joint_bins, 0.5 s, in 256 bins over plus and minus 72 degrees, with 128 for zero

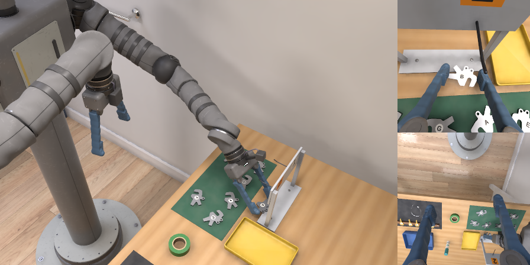R joints 100 37 -79 121 -118 125 -142, 399 -115 292, 0 0 -100, -7 100 0, 124. L joints 60 9 -64 51 -156 53 8, 806 32 23, 65 -23 -72, -37 -93 -3, 62. Camera 879 -654 965, -28 66 -70, 92 40 1

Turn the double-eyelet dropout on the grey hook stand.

128 128 128 128 128 128 128 255 130 129 120 130 125 128 142 126
